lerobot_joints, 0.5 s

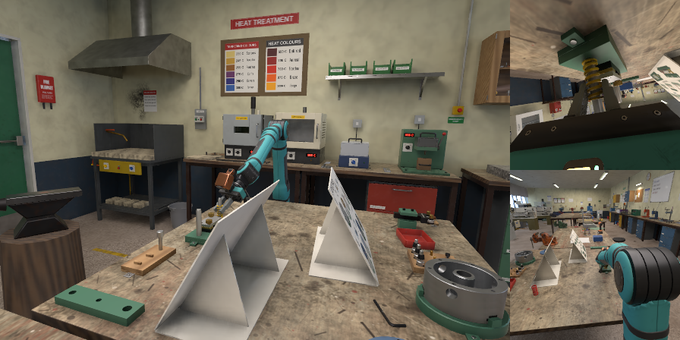R joints -15 10 105 -55 19 65, 886 158 75, 82 -6 -57, 8 100 0, 26. Base. Camera 1774 945 445, -81 -56 -17, -57 82 2
{"j1.pos": -14.9, "j2.pos": 9.8, "j3.pos": 105.2, "j4.pos": -55.1, "j5.pos": 19.3, "j6.pos": 65.0, "grip.pos": 23, "forward.pos": 0.0, "left.pos": 0.0, "turn_left.pos": 0.0}

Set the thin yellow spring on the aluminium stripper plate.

{"j1.pos": -14.9, "j2.pos": 10.0, "j3.pos": 105.5, "j4.pos": -55.9, "j5.pos": 19.1, "j6.pos": 65.9, "grip.pos": 0, "forward.pos": 0.0, "left.pos": 0.1, "turn_left.pos": 0.0}
